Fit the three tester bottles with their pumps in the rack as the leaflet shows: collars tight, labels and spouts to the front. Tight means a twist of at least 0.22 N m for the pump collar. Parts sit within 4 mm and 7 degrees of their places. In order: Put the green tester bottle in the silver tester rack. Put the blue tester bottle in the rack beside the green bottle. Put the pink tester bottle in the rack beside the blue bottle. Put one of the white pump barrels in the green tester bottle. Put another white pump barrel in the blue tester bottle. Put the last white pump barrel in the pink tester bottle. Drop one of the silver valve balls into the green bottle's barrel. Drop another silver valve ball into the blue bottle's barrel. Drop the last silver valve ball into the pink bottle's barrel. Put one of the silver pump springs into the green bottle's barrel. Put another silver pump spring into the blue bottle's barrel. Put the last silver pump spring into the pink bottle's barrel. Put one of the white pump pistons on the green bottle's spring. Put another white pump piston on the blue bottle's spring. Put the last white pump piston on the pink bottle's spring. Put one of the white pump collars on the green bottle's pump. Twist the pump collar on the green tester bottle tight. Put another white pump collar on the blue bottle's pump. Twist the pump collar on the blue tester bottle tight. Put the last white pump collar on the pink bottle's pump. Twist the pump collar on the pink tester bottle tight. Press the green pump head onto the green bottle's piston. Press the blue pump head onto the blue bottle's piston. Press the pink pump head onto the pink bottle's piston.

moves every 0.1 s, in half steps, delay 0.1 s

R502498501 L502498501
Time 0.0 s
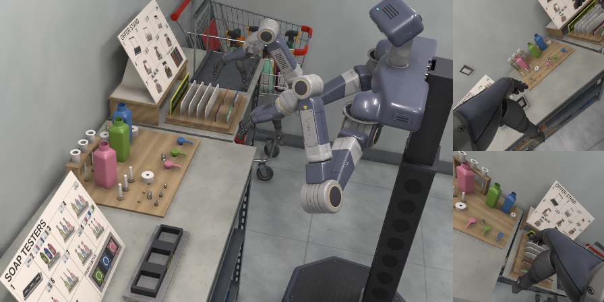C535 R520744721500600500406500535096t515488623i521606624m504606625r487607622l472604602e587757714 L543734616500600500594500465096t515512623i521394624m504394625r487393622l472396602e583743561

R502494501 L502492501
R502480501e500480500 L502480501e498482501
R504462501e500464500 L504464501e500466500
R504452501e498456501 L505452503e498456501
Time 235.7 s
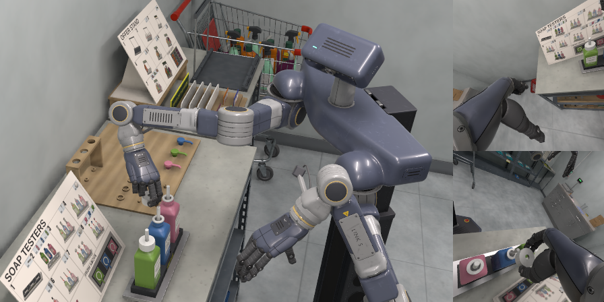C535 R465752560500600500552500414035t515521624i524571625m506570625r490542556l478542551e520694567 L538720473500600500595500530096t515512623i521394624m504394625r487393622l472396602e603730454

R502498485498504501500e505508494
R501498496
R500498500500500500500
hold
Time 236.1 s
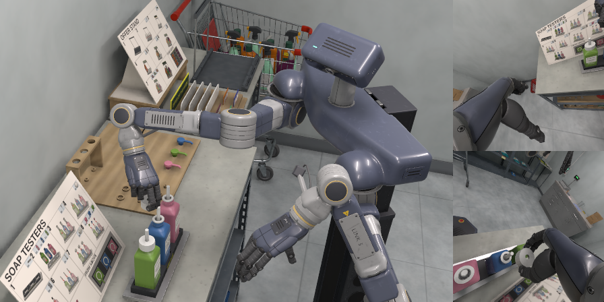C535 R465751556500600500549500413035t515521624i524571625m506570625r490542556l478542551e522695565 L538720473500600500595500530096t515512623i521394624m504394625r487393622l472396602e603729454

R503500503
hold
hold
hold
hold
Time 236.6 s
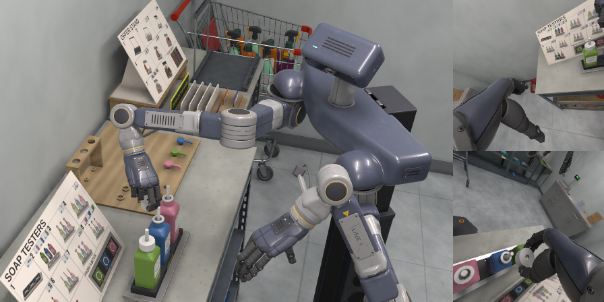C535 R465751556500600500549500413035t515521624i524571625m506570625r490542556l478542551e522695565 L538720473500600500595500530096t515512623i521394624m504394625r487393622l472396602e603730454

hold
R515508510
R530516516501500502500e522516483
R532520516
R524522512502500501500e516508489
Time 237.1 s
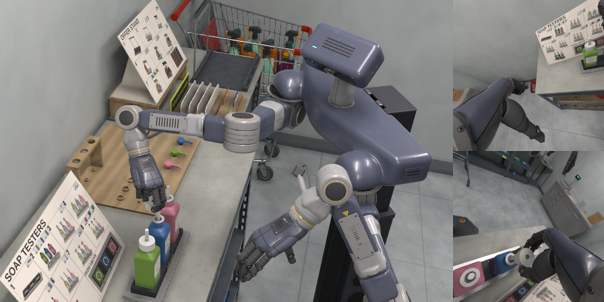C535 R469754558499600500549501413035t515521624i524571625m506570625r490542556l478542551e525696563 L538721473500600500595500530096t515512623i521394624m504394625r487393622l472396602e603730454

R513524509e504494499
R506522505t503517496e499494502
R501518504
R501514504
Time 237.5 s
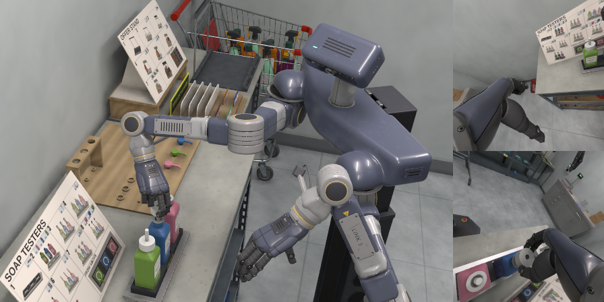C535 R471759559499600501549502413035t516521624i524571625m506570625r490542556l478542551e527696562 L538720473500600500595500530096t515512623i521394624m504394625r487393622l472396602e603730454

hold
hold
hold
R501512502e495494504
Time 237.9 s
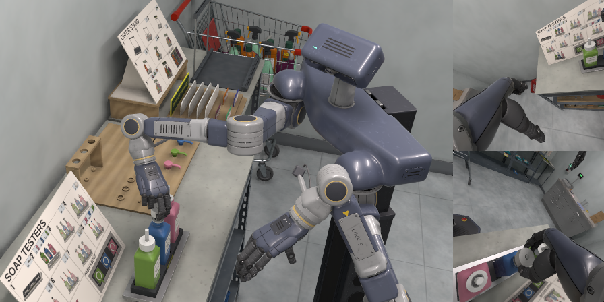C535 R471761559499600501549502413035t517521624i524571625m506570625r490542556l478542551e527697562 L538720473500600500595500530096t515512623i521394624m504394625r487393622l472396602e603730454

R501526502e492490507
R501524504t500517496e493498504
R503516503e496504501
R501512502
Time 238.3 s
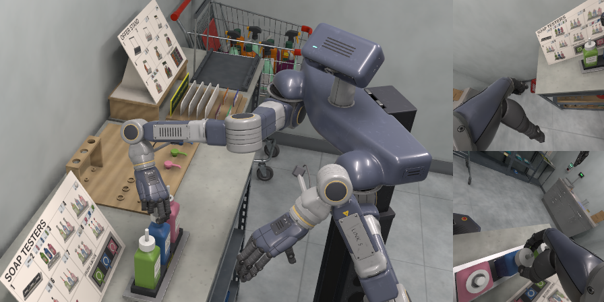C535 R471765559499600501549502413035t516521624i524571625m506570625r490542556l478542551e526696562 L538720473500600500595500530096t515512623i521394624m504394625r487393622l472396602e603730454

R501510502
R501506504
hold
hold
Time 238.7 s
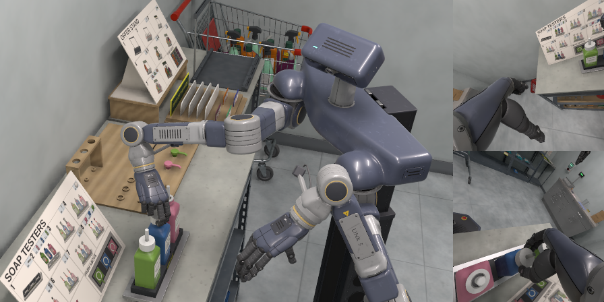C535 R471767559499600501549502413035t516521624i524571625m506570625r490542556l478542551e525697562 L538720473500600500595500530096t515512623i521394624m504394625r487393622l472396602e603730454

hold
Re499510498
Re502524493
Re503532491
R502502501500508500500
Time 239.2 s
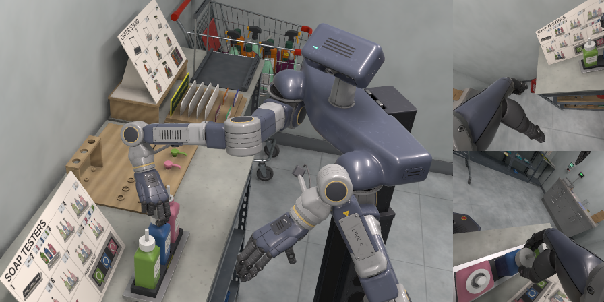C535 R471767559499600501549502413035t516521624i524571625m506570625r490542556l478542551e526699562 L538720473500600500595500530096t515512623i521394624m504394625r487393622l472396602e603730454

R501502504498526499500
R501502504498550499500
R501502504498580501500
R501502504500600500500e576514467
